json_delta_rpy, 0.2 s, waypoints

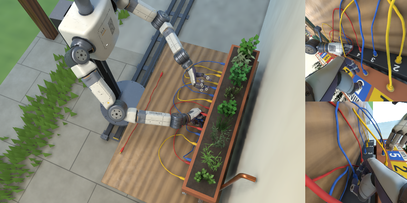R 723 -198 32, 69 -2 -72, 3 100 0, 2, tips 20 34 107, 18 57 109, 7 45 63, -10 43 56, -22 42 51. L 707 -18 168, 99 4 -16, 6 83 55, 27, tips 15 -26 124, 24 -68 125, 6 -68 125, -10 -40 66, -21 -39 59. Base. Camera 745 -736 1422, -23 37 -90, 94 32 -10

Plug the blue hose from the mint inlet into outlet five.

{"right": {"position": {"x": -0.9, "y": 0.9, "z": -0.1}, "rotation": {"roll": 0.1, "pitch": 0.6, "yaw": -0.1}, "grip": 0.00, "thumb": {"thumb_x": 1.0, "thumb_y": 23.0, "thumb_z": -15.0}, "index": {"index_x": 5.0, "index_y": -23.0, "index_z": -16.0}, "middle": {"middle_x": 0.0, "middle_y": 1.0, "middle_z": -2.0}, "ring": {"ring_x": 0.0, "ring_y": 1.0, "ring_z": -2.0}, "little": {"little_x": 0.0, "little_y": 1.0, "little_z": -2.0}}, "left": {"position": {"x": -0.2, "y": -0.1, "z": 0.2}, "thumb": {"thumb_x": -0.2, "thumb_y": 0.4, "thumb_z": -0.2}, "index": {"index_x": 0.1, "index_y": -1.1, "index_z": -0.2}, "middle": {"middle_x": 0.0, "middle_y": -0.1, "middle_z": -0.2}, "ring": {"ring_x": 0.0, "ring_y": -0.1, "ring_z": -0.2}, "little": {"little_x": 0.2, "little_y": -0.1, "little_z": -0.5}}, "base": {"forward": 0.0, "left": 0.2, "turn_left": 0.0}}
